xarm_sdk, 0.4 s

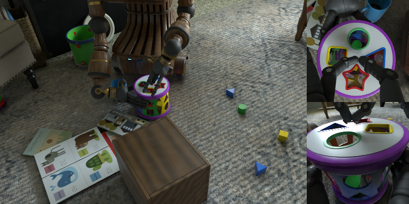R 329 69 116, -37 90 -24, 93 38 0, 126, tips 0 -81 141, 23 82 142, 0 77 145, -23 77 145. L 308 115 192, 3 -48 -87, -100 -8 0, 0, tips 0 11 143, 23 -98 133, 0 -6 144, -23 -99 132. Camera 1369 489 1070, -70 -25 -67, -27 96 -8
right.set_servo_cartesian([329.0, 68.6, 116.0, -179.7, -76.2, 111.9])
right.set_gripper_position(850)
right.move_thumb(0.0, -81.2, 141.4)
right.move_index(23.0, 82.1, 142.2)
right.move_middle(0.0, 77.0, 145.2)
right.move_ring(-23.0, 77.0, 145.2)
left.set_servo_cartesian([307.6, 114.6, 192.4, 179.7, -29.0, -85.6])
left.set_gripper_position(0)
left.move_thumb(0.0, 10.6, 143.1)
left.move_index(23.0, -97.8, 133.4)
left.move_middle(0.0, -5.9, 143.5)
left.move_ring(-23.0, -99.1, 131.8)

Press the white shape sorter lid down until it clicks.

right.set_servo_cartesian([329.0, 68.6, 116.0, -179.9, -76.2, 112.2])
right.move_thumb(0.0, -75.5, 144.2)
right.move_index(23.0, 79.5, 143.4)
right.move_middle(0.0, 73.8, 146.5)
right.move_ring(-23.0, 71.5, 147.1)
left.set_servo_cartesian([307.7, 114.3, 180.9, 179.8, -29.1, -85.6])
left.set_gripper_position(52)
left.move_thumb(0.0, 13.3, 145.0)
left.move_index(23.0, -102.5, 129.6)
left.move_middle(0.0, -12.1, 146.7)
left.move_ring(-23.0, -102.1, 129.3)
